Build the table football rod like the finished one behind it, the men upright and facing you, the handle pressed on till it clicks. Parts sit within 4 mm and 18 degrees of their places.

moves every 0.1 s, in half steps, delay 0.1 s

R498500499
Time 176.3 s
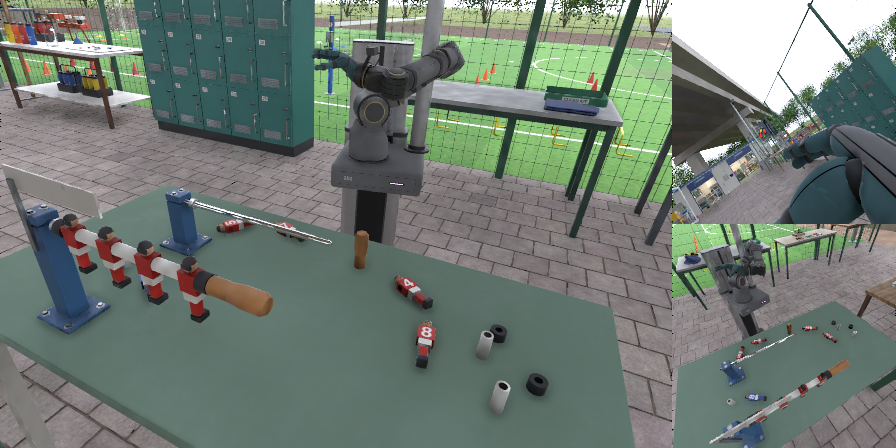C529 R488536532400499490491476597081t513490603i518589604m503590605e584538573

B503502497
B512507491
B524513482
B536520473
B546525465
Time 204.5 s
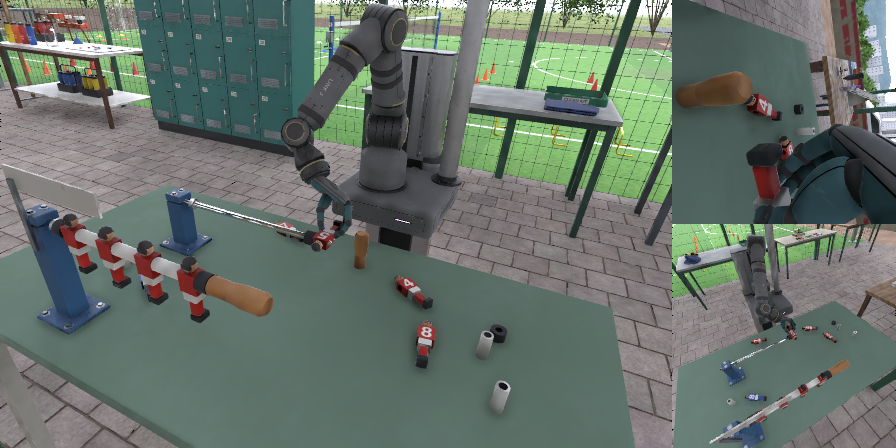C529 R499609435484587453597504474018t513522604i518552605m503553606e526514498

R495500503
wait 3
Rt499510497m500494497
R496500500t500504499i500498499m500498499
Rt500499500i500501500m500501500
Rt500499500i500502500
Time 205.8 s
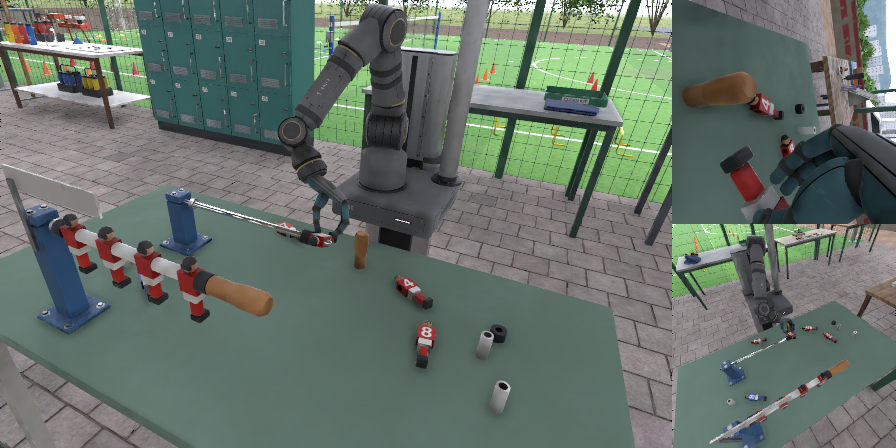C529 R498609436484587453597504474025t513519605i518556605m503557606e526514498

R508464498505522488500t500496500
R523450487510536481500
R537446472511546475500
R553456448512552472500
R567470429512554472500
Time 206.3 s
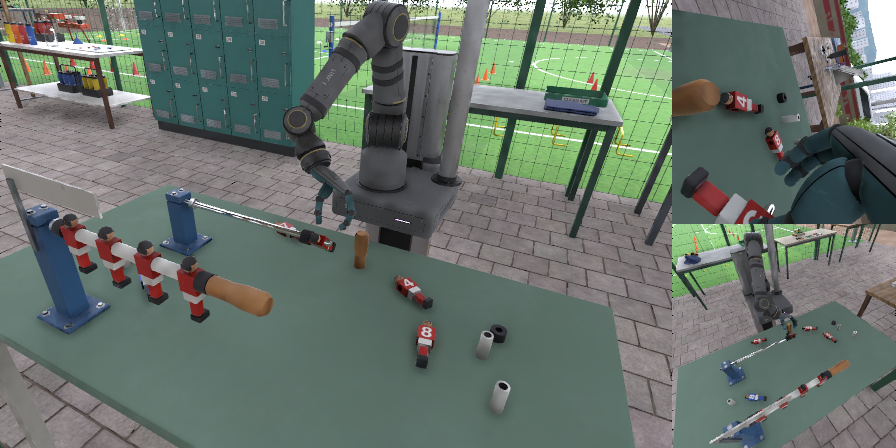C529 R501602434485590460590496457042t513512605i518566605m503566606e528512504

R581488412510556473500
R589504402510556473500
R594518395507558473500
R598528390506558474500
R597538389503558473500e534522427
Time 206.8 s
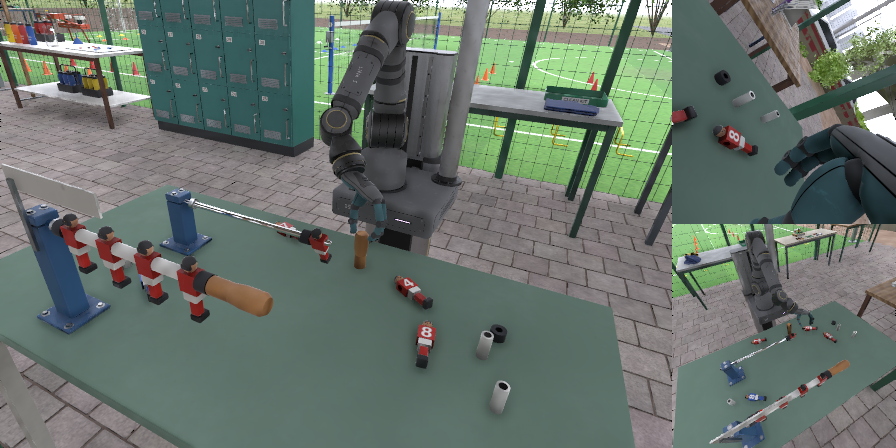C529 R518599416489596472563485424042t513512605i518566605m503566606e532512504

R595542388503558473500
R587546390503556473500
R580546391503556473500
R571544395505556472500
R563540397508554470500
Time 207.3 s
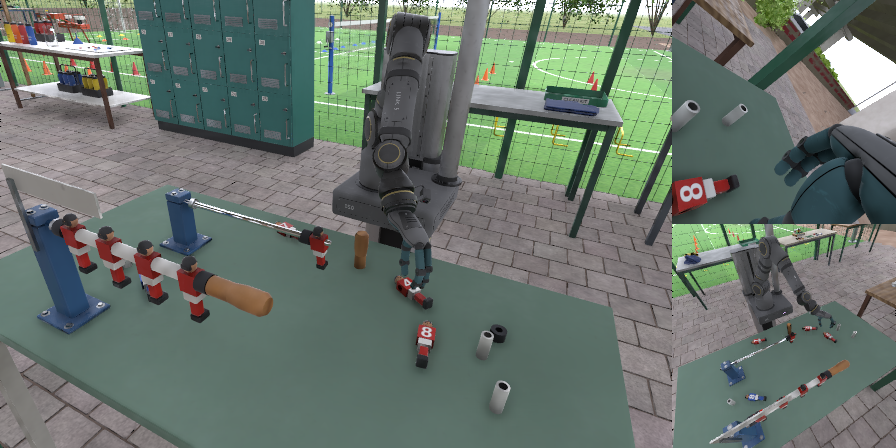C529 R538608392499598478523479405042t513512605i518566605m503566606e539518487

R552534398511552466500
R539528399510550464500
R528522405511550463500
R525520414511546463500
R518524432512540468500
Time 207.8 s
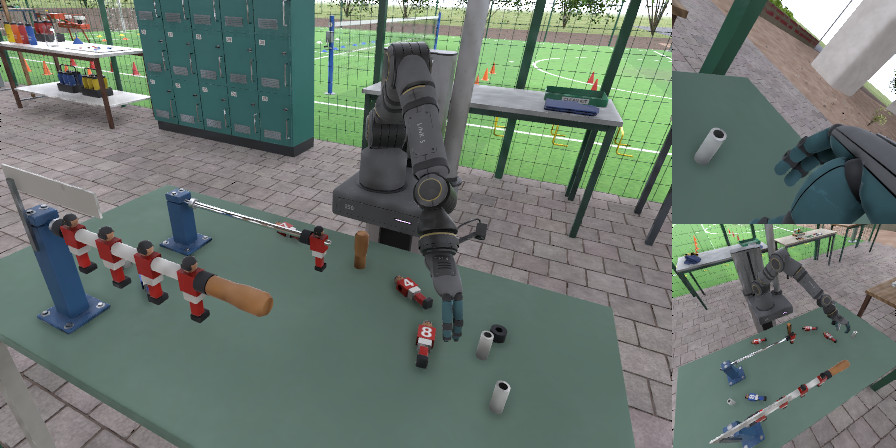C529 R550616371515597483480486403042t513512605i518566605m503566606e536531470

R516526447509534472500
R512526465507528480500
R513524479505520485500
R507516489502512492500
hold
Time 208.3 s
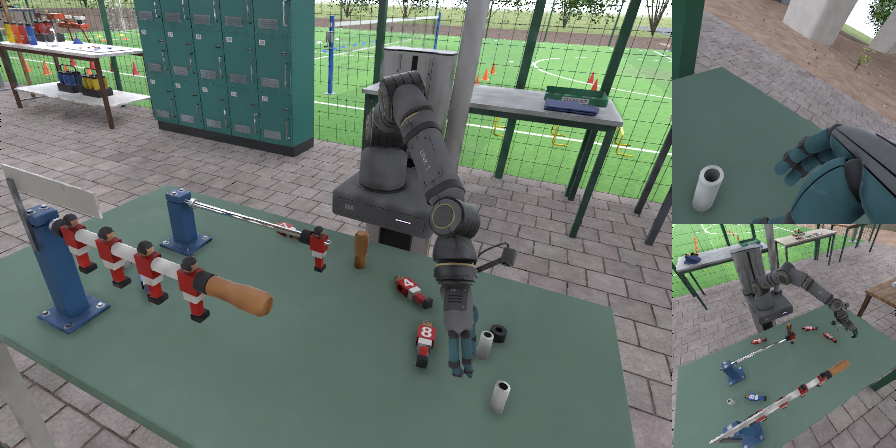C529 R554621360529594484455499411042t513512605i518566605m503566606e534544461

hold
hold
hold
hold
R497498502
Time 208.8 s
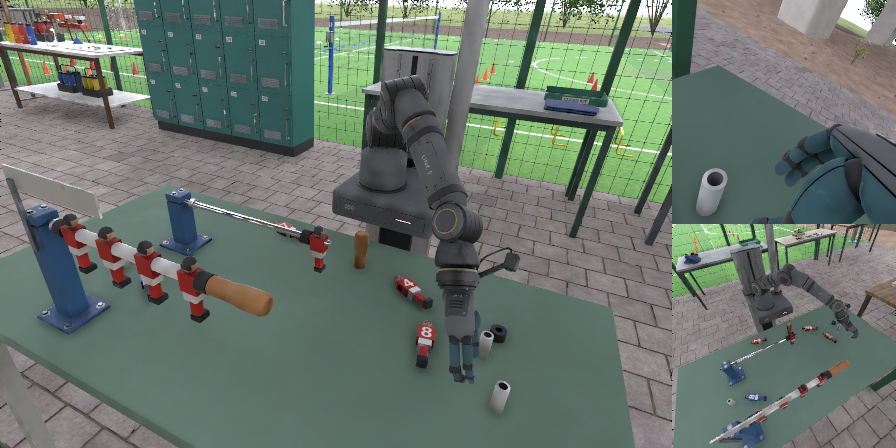C529 R555622359531594484453500412042t513512605i518566605m503566606e535545460

R498498504
hold
hold
hold
hold
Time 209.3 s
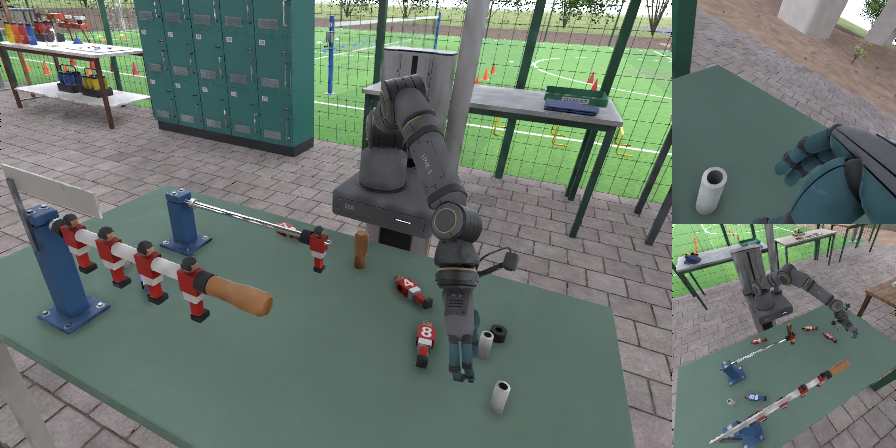C529 R555622359531594484453500412042t513512605i518566605m503566606e535545461

hold
hold
hold
R510510497
R523522491
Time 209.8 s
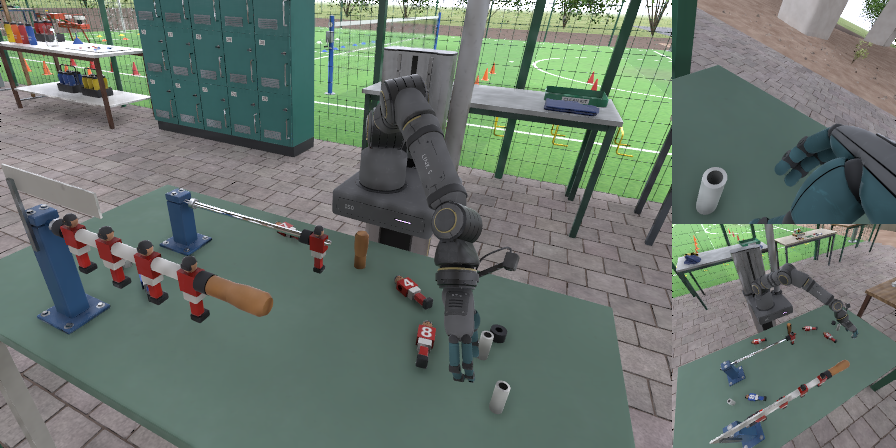C529 R555622359531594484453500412042t513512605i518566605m503566606e535545461

R536536486
R540538481
R538538482
R537534483
R529528486
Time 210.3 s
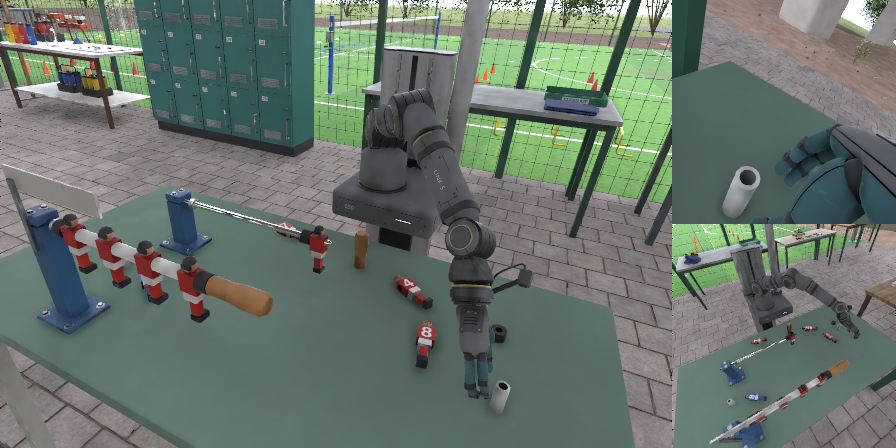C529 R561629356530594484453500412042t513512605i518566605m503566606e540552457

R522520490
R510510494
hold
R500500500
hold
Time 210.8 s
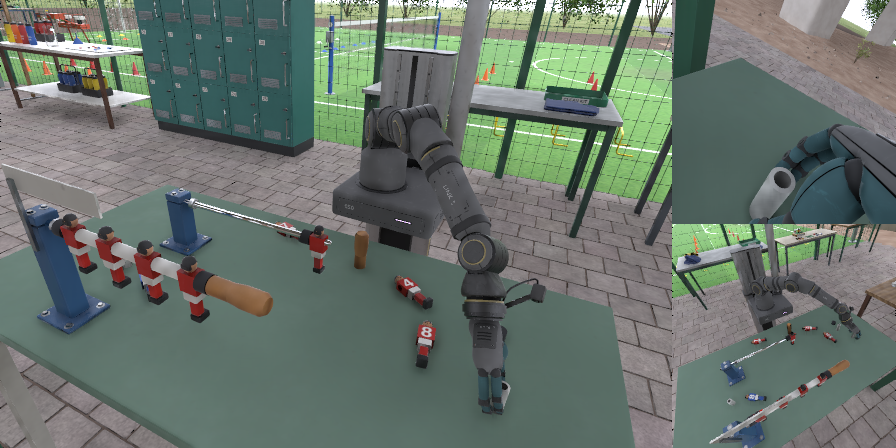C529 R566633354530594484453500412042t513512605i518566605m503566606e543558456

hold
Rt500506500i500495500m500494499
hold
Ri500495500m500494500
Rt500505500i500496500m500495500
Rt500504500i500496500m500495500
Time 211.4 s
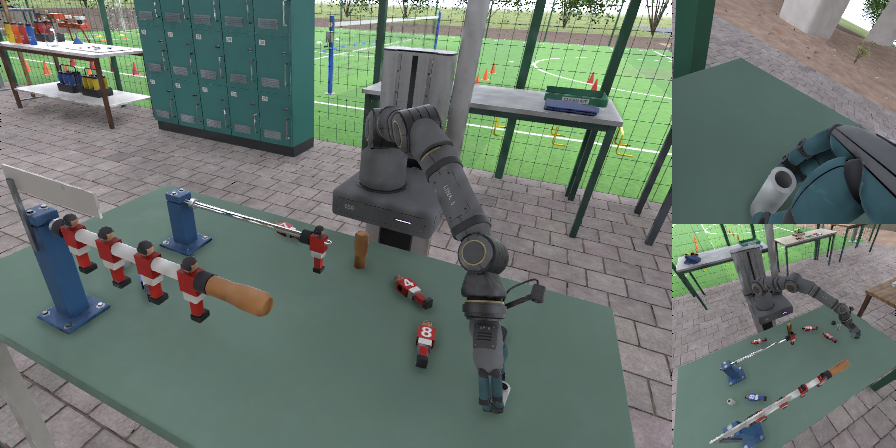C529 R566633354531594484453500412031t513517605i518561605m503560605e543558456

Rt500504500i500496500m500495500
Rt500505500i500496500m500495500
Rt500505500i500496500m500495500
Rt500505500i500496500m500495500
Rt500505500i500496500m500495500
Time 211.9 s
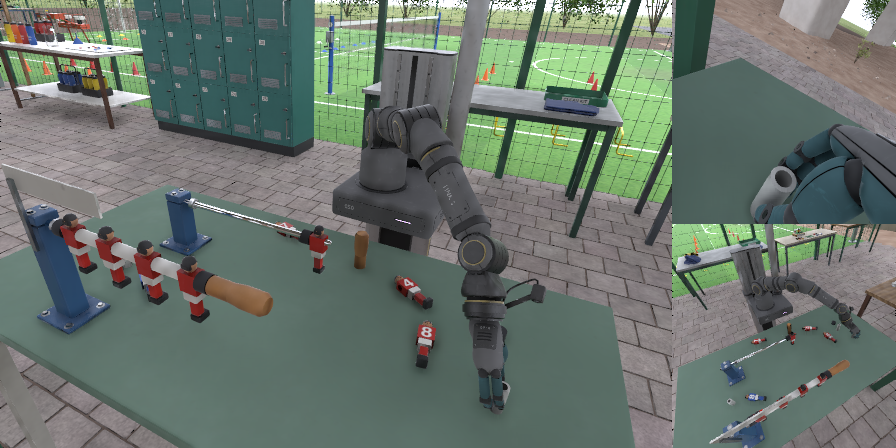C529 R566633354531594484453500412018t513524605i518555605m503553605e543558456

Rt499500500i500501500m500495500
Rt500506498i500497499m500499499
Rt501513496i500493498m501498498
hold
R496494505502500508500m500497498
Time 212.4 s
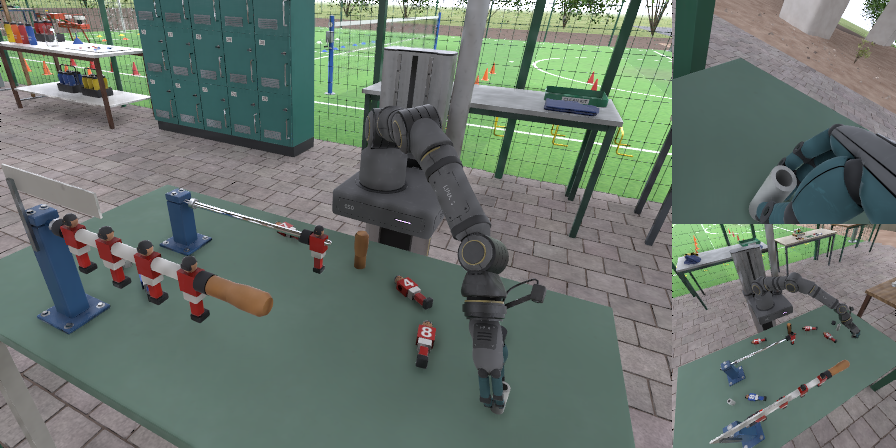C529 R566633354531594484453500412014t513526604i518554605m503551605e543558456

R491484512508500518500i499492498m500495498
R478472526515500530500
R465462543522500543500
R452456560525500552500
R444454571528500557500t501513496i500491497
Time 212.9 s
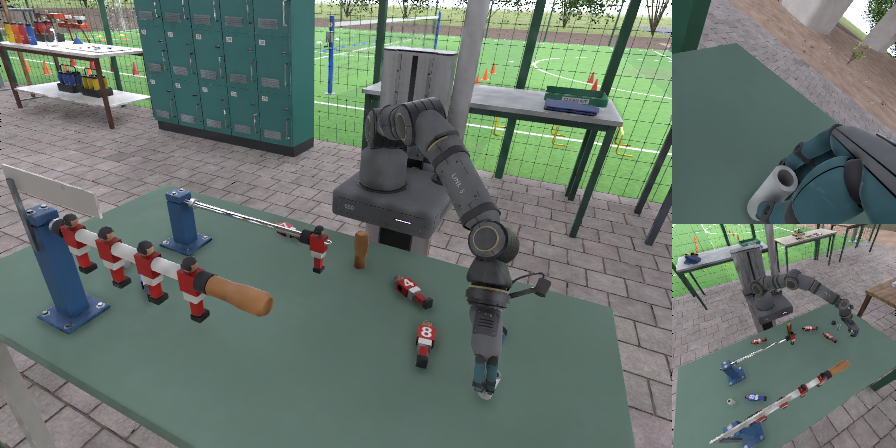C529 R562629359512599493453500412013t513526604i518554605m503550605e545555457

R437456578529500559500t501515495i500490496e512448525
R429456585532500560500i499489496m500495498
R423458591532500560500t501516495i499490497
R419460595532500560500
R416462599529500559500
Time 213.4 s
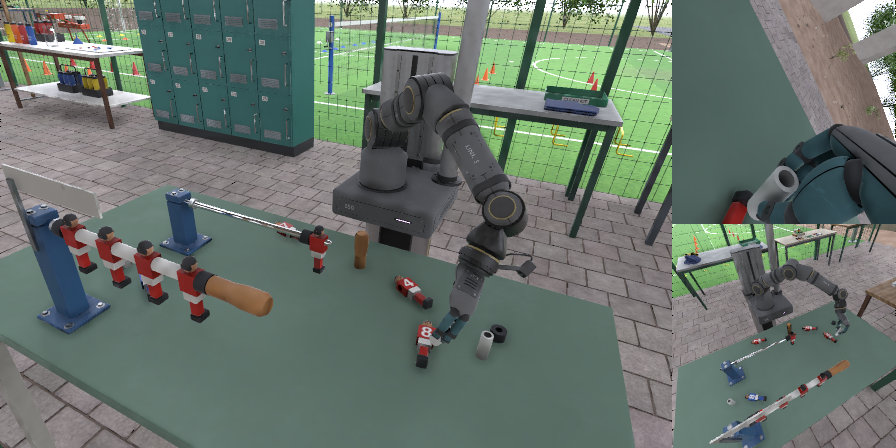C529 R546620377470594515454499411013t513527604i518554605m503550605e548543462

R414466603530500561500
R412468604530500561500
R412472604532500560500
R415476600529500559500
R418482598528498557500
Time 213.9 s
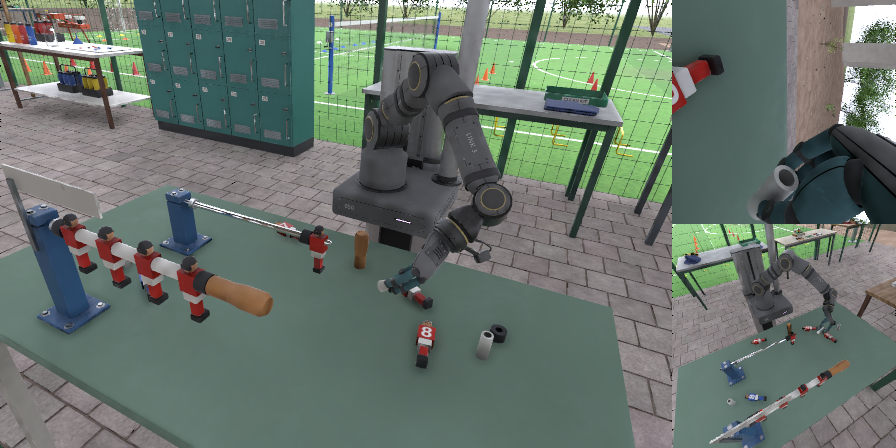C529 R527612400434567533455499411013t513527604i518554605m503550605e550534470

R424486588526500554500
R435492575525500548500
R445498557520500539500
R458502540514500529500
R470504524509500520500
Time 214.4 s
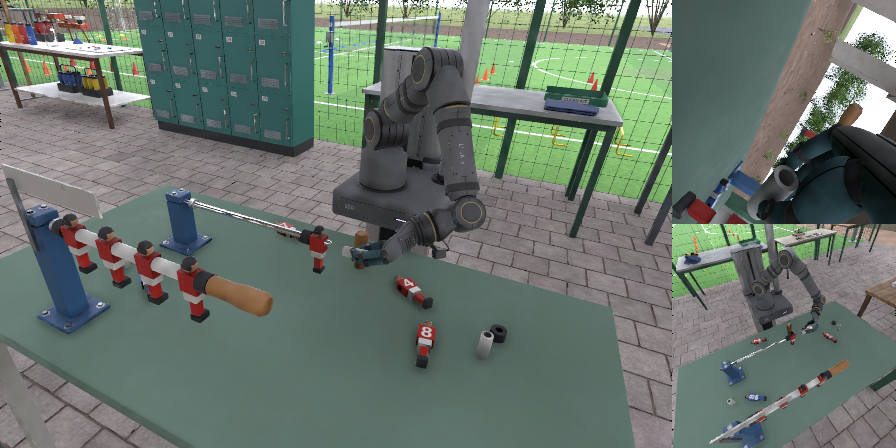C529 R513609417415533541456500410013t513527604i518554605m503550605e553532473

hold
hold
R498500501
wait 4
R498500501t501514495i499488496
R498502501
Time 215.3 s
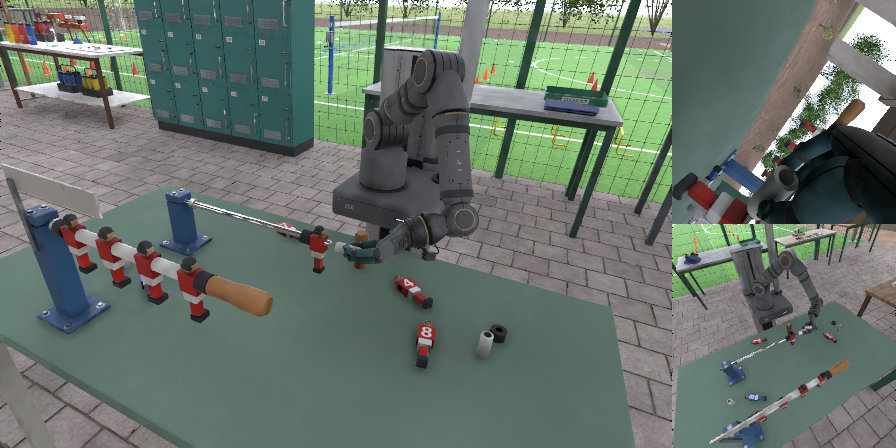C529 R510609419413526542456499410013t513527604i518554605m503550605e553533472

hold
hold
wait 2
R495498503501498502500
R490496506502496503500
R489496509
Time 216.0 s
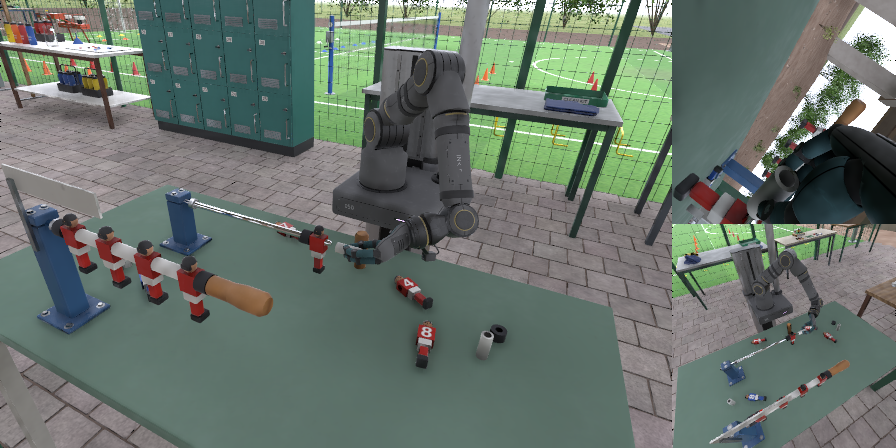C529 R510610419413526542456499410013t513527604i517554605m503550605e554533471

R487496510503496501500
R488498507
R485498506
R485500506
R485500506
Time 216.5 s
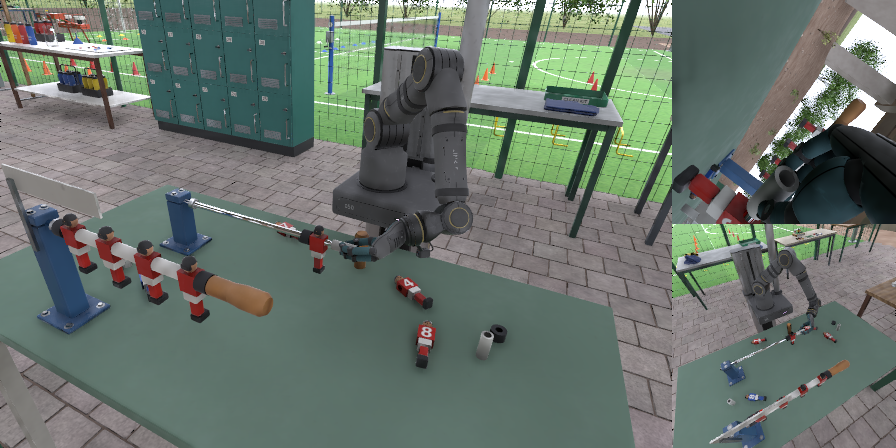C529 R508609421412525540458500409013t513527604i517554605m503550605e553532473

R485500506
R483500507
hold
R491498505
hold
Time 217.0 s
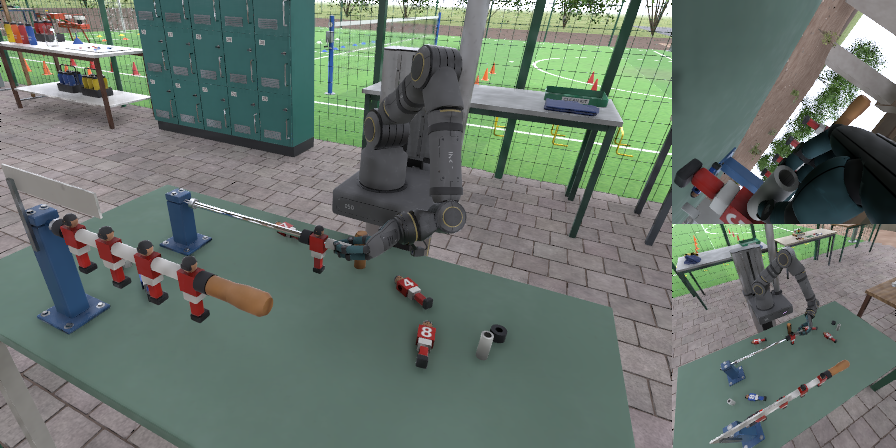C529 R505609422412525540458500409013t513527604i517554605m503550605e552531473

hold
hold
R482500508
R463500517
R448500525
